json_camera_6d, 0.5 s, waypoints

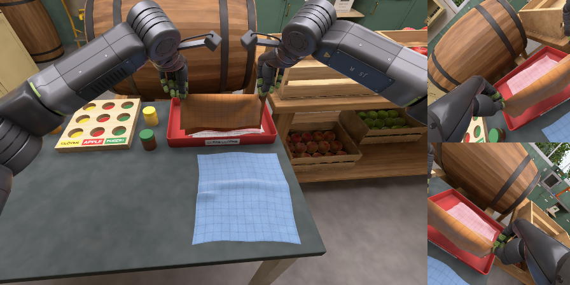R 135 -144 587, -3 69 73, -12 -72 68, 0, tips 15 39 123, 18 53 125, 4 54 125, -12 48 122, -27 50 110. L -84 -134 575, 3 68 73, 2 73 -68, 0, tips 16 -44 125, 21 -55 127, 2 -48 126, -13 -47 122, -28 -49 109. Base. Head -3 42. Camera 512, 0 -68 -73
{"right": {"position": [0.135, -0.144, 0.587], "rotation": [-0.992, 0.064, -0.105, -0.119, -0.723, 0.680], "gripper": 0.000, "thumb": [0.015, 0.039, 0.123], "index": [0.018, 0.053, 0.125], "middle": [0.004, 0.054, 0.125], "ring": [-0.012, 0.048, 0.122], "little": [-0.027, 0.050, 0.110]}, "left": {"position": [-0.084, -0.134, 0.575], "rotation": [0.999, -0.034, -0.004, 0.022, 0.730, -0.683], "gripper": 0.000, "thumb": [0.016, -0.044, 0.125], "index": [0.021, -0.055, 0.127], "middle": [0.002, -0.048, 0.126], "ring": [-0.013, -0.047, 0.122], "little": [-0.028, -0.049, 0.109]}, "base": [0.000, 0.000, 0.000], "head": [-0.052, 0.734]}

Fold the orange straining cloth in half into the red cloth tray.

{"right": {"position": [0.136, -0.130, 0.602], "rotation": [-0.993, 0.065, -0.103, -0.117, -0.725, 0.679], "gripper": 0.000, "thumb": [0.019, 0.067, 0.109], "index": [0.019, 0.036, 0.118], "middle": [0.004, 0.046, 0.121], "ring": [-0.012, 0.048, 0.122], "little": [-0.027, 0.051, 0.110]}, "left": {"position": [-0.085, -0.119, 0.591], "rotation": [0.999, -0.034, -0.002, 0.023, 0.731, -0.682], "gripper": 0.000, "thumb": [0.019, -0.077, 0.108], "index": [0.019, -0.032, 0.116], "middle": [0.004, -0.040, 0.121], "ring": [-0.013, -0.048, 0.122], "little": [-0.028, -0.050, 0.109]}, "base": [0.000, 0.000, 0.000], "head": [-0.052, 0.734]}
